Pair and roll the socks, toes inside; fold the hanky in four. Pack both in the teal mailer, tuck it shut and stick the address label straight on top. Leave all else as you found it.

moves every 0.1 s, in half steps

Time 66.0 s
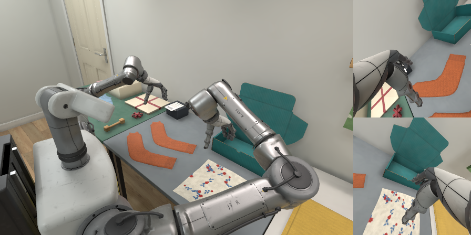C531 R544628418500600500584500554104t509490633i525612635m507613635r489613631e567595331 L474623501500600500416500446104t509510633i525388635m507387635r489387631e376618489

R498498498 L498498498
R498492498 L498492498
R498480498e500484502 L499478496e502482500
R499462496e500466500 L499460496e502464500
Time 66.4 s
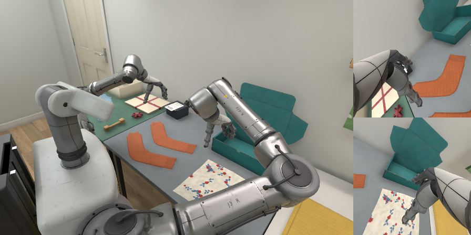C531 R544626418500600500584500554104t509490633i525612635m507613635r489613631e567593331 L474620501500600500416500446104t509510633i525388635m507387635r489387631e376616489

R499448496e500454500 L499448496e504452501
R499446496e500454502 L498446498e504452501
R500448498e500454502 L498448498e504452501
R500454498e500458502 L498454498e502456500
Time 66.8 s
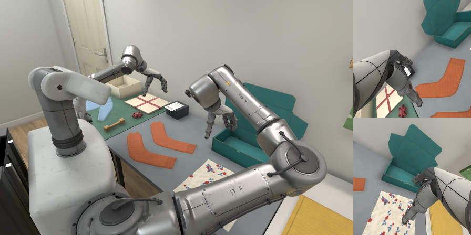C531 R544616418500600500584500554104t509490633i525612635m507613635r489613631e567583331 L474611501500600500416500446104t509510633i525388635m507387635r489387631e376606489

R498464498e502464500 L499464496e500464500
R499480496e502478500 L499478496e500478500
hold
L500498498
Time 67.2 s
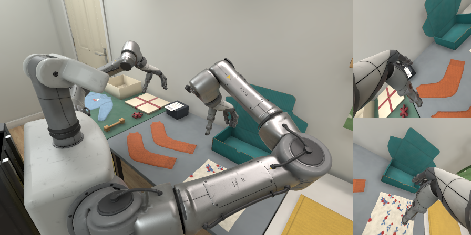C531 R544612418500600500584500554104t509490633i525612635m507613635r489613631e567578331 L474606500500600500416500446104t509510633i525388635m507387635r489387631e376601489

hold
hold
hold
B498504501
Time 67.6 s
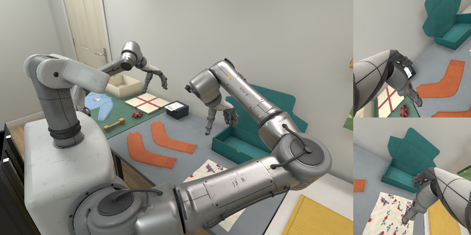C531 R544612418500600500584500554104t509490633i525612635m507613635r489613631e567578331 L474606501500600500416500446104t509510633i525388635m507387635r489387631e376601489

B495512502
B490523503
L491500502 B486534505
B482543507
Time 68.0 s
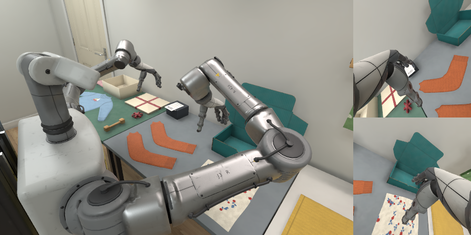C531 R534612425500600500583500555104t509490633i525612635m507613635r489613631e559578337 L463606507500600500417500445104t509510633i525388635m507387635r489387631e367601494

B479551508
B476557509
B474561510
B473563510
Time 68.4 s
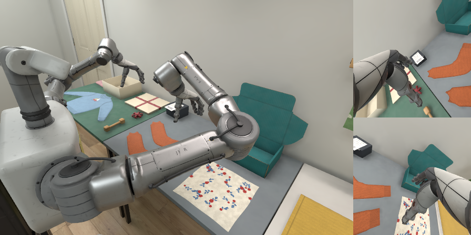C531 R510611443500600500582500557104t509490633i525612635m507613635r489613631e539578355 L436606523500600500418500442104t509510633i525388635m507387635r489387631e342601506

B472564510
B473564510
B474560510
B477555509
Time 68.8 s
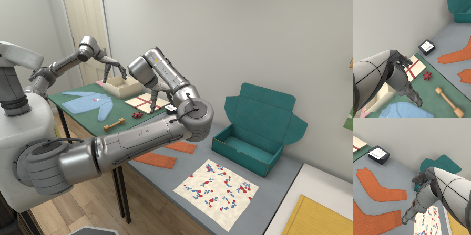C531 R486611459500600500581500559104t509490633i525612635m507613635r489613631e515578373 L411606537500600500420500440104t509510633i525388635m507387635r489387631e314601520

B480548508
B483540507
B487530505
B492520503
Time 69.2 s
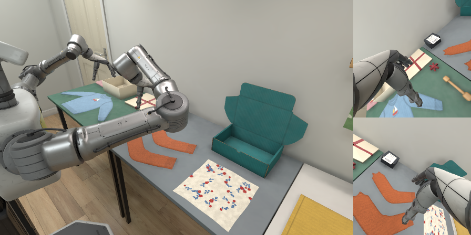C531 R467611471500600500579500561104t509490633i525612635m507613635r489613631e499578385 L390606548500600500421500439104t509510633i525388635m507387635r489387631e295601528

B496509501
hold
hold
hold
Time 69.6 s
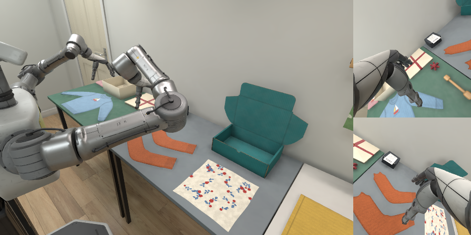C531 R467612471500600500579500561104t509490633i525612635m507613635r489613631e497578387 L390606548500600500421500439104t509510633i525388635m507387635r489387631e293601529

hold
hold
hold
hold
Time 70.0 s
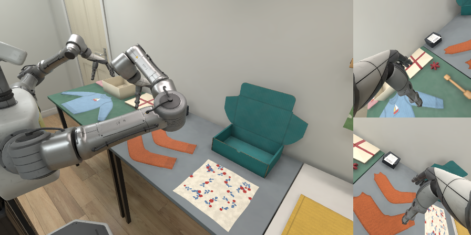C531 R466611472500600500579500561104t509490633i525612635m507613635r489613631e497578387 L389606548500600500421500439104t509510633i525388635m507387635r489387631e293601529

hold
hold
hold
hold
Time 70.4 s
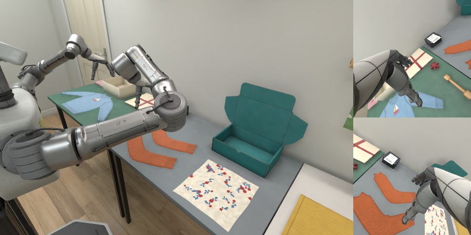C531 R466611472500600500579500561104t509490633i525612635m507613635r489613631e497578387 L389606548500600500421500439104t509510633i525388635m507387635r489387631e293601529

R497500495502500502500
R492504492502502509500
R486510489502504517500e504508493
R481514485502506525500e508510483
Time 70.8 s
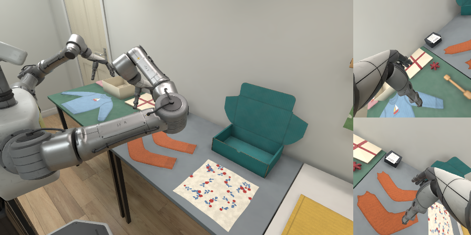C531 R464613471492600501580506559104t509490633i525612635m507613635r489613631e497579386 L390606548500600500421500439104t509510633i525388635m507387635r489387631e293601529

R474516480503506531500e509510478
R465516475503510540500e513518472
R459512472501514548500e513522470
R454508469502518556500e515526462
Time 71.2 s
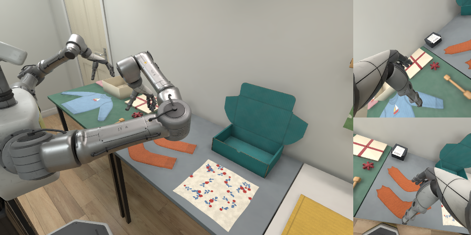C531 R456616466464593505580529553104t509490633i525612635m507613635r489613631e500582380 L389606548500600500421500439104t509510633i525388635m507387635r489387631e293601529

R448502468500522562500e513522460
R445492465498528569500e515526452
R445478465496532579500e514528446
R450464466492538587500e513534442
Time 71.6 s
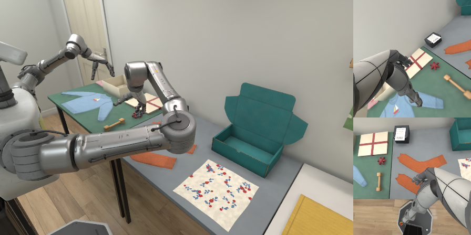C531 R442613460425564516565567537104t509490633i525612635m507613635r489613631e503586371 L389606548500600500421500439104t509510633i525388635m507387635r489387631e293601529

R458448468487544591500e510534441
R469432474482548596500e510534439 Le503500503
R481416483476552603500e507532436
R501402494473556611500e506534440
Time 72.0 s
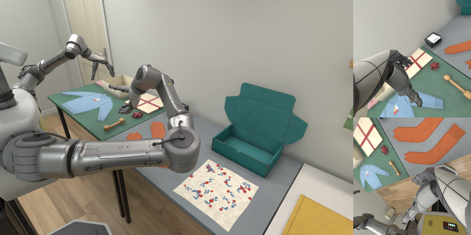C531 R436595458410508542514599509104t509490633i525612635m507613635r489613631e505592358 L390606548500600500421500439104t509510633i525388635m507387635r489387631e293601529

R523390505469558618500e502538439
R547388517465558623500e500540449
R575390530462556631500e498538456
R602402540458556636500e496540462
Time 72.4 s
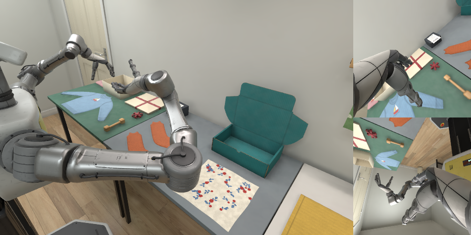C531 R446573463444464574442581496104t509490633i525612635m506613635r489613631e505597346 L390606548500600500421500439104t509510633i525388635m507387635r489387631e293601529

R625426547456556638500e496544474
R638458550454554637500e495550487
R638498550453550631500e495548495
R627536546451546622500
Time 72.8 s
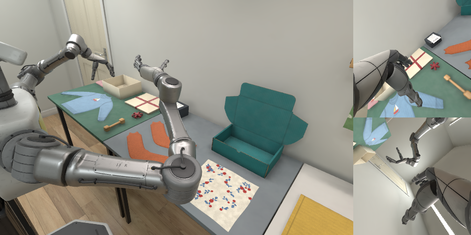C531 R480566476519479596402490517104t509490633i525612635m506613635r489613631e504604342 L390606548500600500421500439104t509510633i525388635m507387635r489387631e293601529

R604566538450544610500
R579588531449542599500e496538519
R550608522445536588500e495540521
R526620510441532579500e496532526
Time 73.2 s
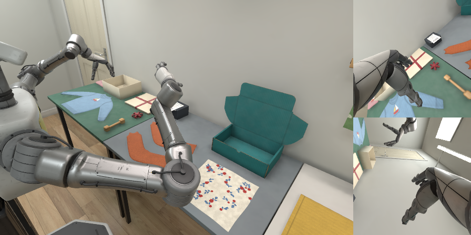C531 R496587482539537584435446553104t509490633i525612635m506613635r489613631e503611345 L390606548500600500421500439104t509510633i525388635m507387635r489387631e293601529

R505626495439528570500e496526526
R492622480437524561500e497518522
R486612464436522553500e498512518
R489598450437518543500e501498513
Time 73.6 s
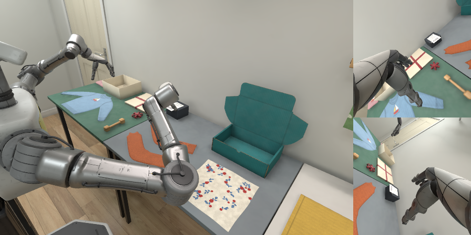C531 R494614477525582552469456584104t509490633i525612635m506613635r489613631e503615348 L390606548500600500421500439104t509510633i525388635m507387635r489387631e293601529

R494580437439514533500e503488505
R502558427441512525500e505474505
R508538420445508518500e506466501
R513518417450506513500e507462497
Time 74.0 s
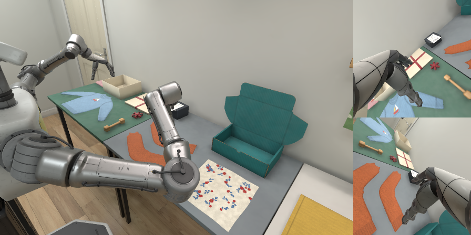C531 R494627460512598513481489598104t509490633i525612635m506613635r489613631e503612348 L390606548500600500421500439104t509510633i525388635m507387635r489387631e293601529

R517502418455502510500e506462493
R517492424461500508500e504466491
R515484434470498507500
R513484443476498507500
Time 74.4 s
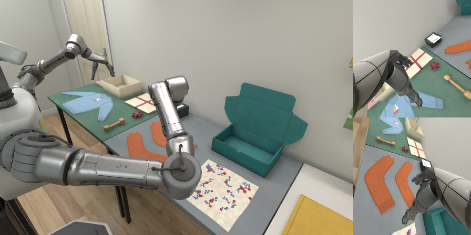C531 R497626444506599488481513597104t509490633i525612635m506613635r489613631e504605345 L390606548500600500421500439104t509510633i525388635m507387635r489387631e293601529

R510484455481498504500
R505486468487498503500
R502490482491498502500
R502494490
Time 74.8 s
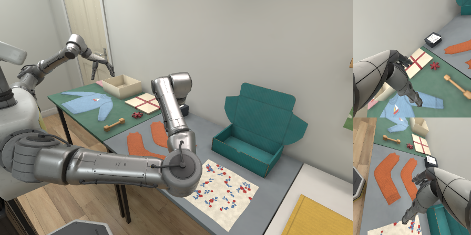C531 R498624439504598480479520596104t509490633i525612635m506613635r489613631e505600343 L390606548500600500421500439104t509510633i525388635m507387635r489387631e293601529

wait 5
R499498496
hold
hold
R498498498
hold
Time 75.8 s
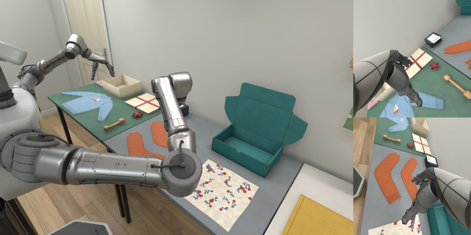C531 R498624438504598479479521596104t509490633i525612635m506613635r489613631e505600343 L390606548500600500421500439104t509510633i525388635m507387635r489387631e293601529

R500500500502498500500t500501500i500499500m500499500r500499500 L503500495500502500500t500499500i500501500m500501500r500501500
R511522523504482501500t501505501i500495501m500495500r500495500 L530516484500520500500t501495501i500505501m500505500r500505500
R523550550505464503500t501508501i500492501m500492500r500492500 L564534472502540502500t501492501i500508501m500508500r500508500
R531568569507454506500t502510500i500490500m500489500r500490500 L584546466502550502500t502490500i500510500m500511500r500510500e568538526
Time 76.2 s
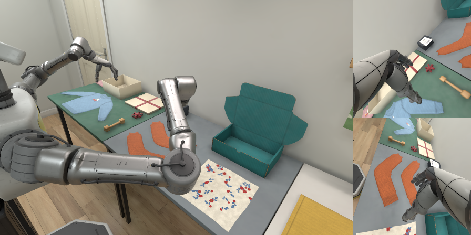C531 R500628443506598482467519593097t509495634i525607636m506608635r489609631e505604348 L395610545499600500413499450097t509505634i525393636m506392635r489391631e297602531

R533570571509454504500t502510500i500490500m500489500r500489500 L588548465500554502500t502490500i500510500m500511500r500511500
R529566568511454505500t502510500i500491499m500489500r500489500 L587548462500554502500t502490500i500510500m500511500r500511500
R528566566512452503500t500501500i500501500m500499500r500494500 L585544460502554500500t500499500i500499500m500501500r500506500
R529570560511452505500t500509500i500496500m500498500r500495500 L586544458500554500500t500491500i500504500m500502500r500505500
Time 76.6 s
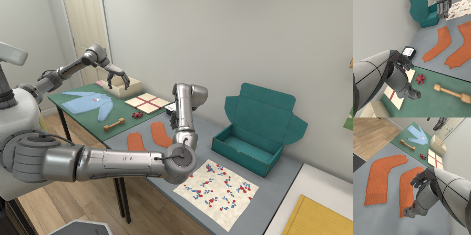C531 R508645460506599491434510574077t511505634i525598636m506597635r489596631e502612364 L416621538496600502400496491076t511495634i525402636m506403635r489404631e313611535

R531576554511454507500t500501500i500498500m500499500r500499500 L587546461500554500500t500500499i500499500m500501500r500501500
R532584546510456509500t501504500m500495500r500497500 L589548461500554502500t501496500i500503500m500505500r500503500
R531586536510460509500t500501500i500496500m500495500 L589548461502554502500t500499500i500503500m500505500
R519556517509474506500t500511500i500495500m500498500 L587546462502554500500
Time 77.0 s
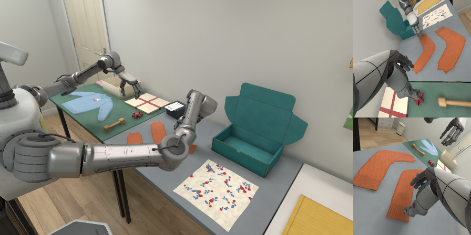C531 R514662470500600499414500552068t512509634i525593636m506593635r489593631e497616383 L434632531494600503405494529068t512491634i525406636m506407635r489407631e333618537

R505520503t500500499i500499500m500499500 L585546460500554500500
Rt500503500i500498500m500498500 L583544460500554500500t500494500i500501500m500502500
Rt499496500i500501500m500499500 L586544458502554500500t501484499i500507500m500505500
L587546462502554502500t500501500i500501500m500499500
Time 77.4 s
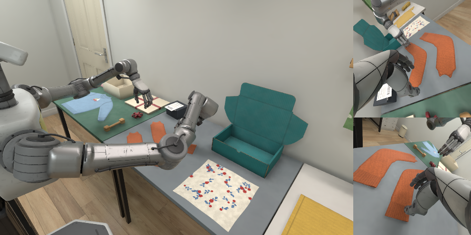C531 R514663470500600501414500550063t512512634i525591636m506592635r489593631e496617385 L449640524495600505420493560060t513485634i525408636m506410635r489407631e354622534

L586548464502552502500t499505500m500498500
L576554472500550500500m500497500
L563560486497548497500
L546572504491546494500
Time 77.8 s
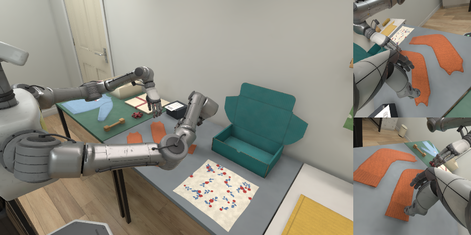C531 R515663470500600501414500550065t512511634i525592635m506592635r489593631e496617385 L467654519496600505451494587065t512490634i525408636m506408635r489407631e375623527

L534580520490542491500
L518558519493526494500
L506522508497510497500
L498498500500502498500
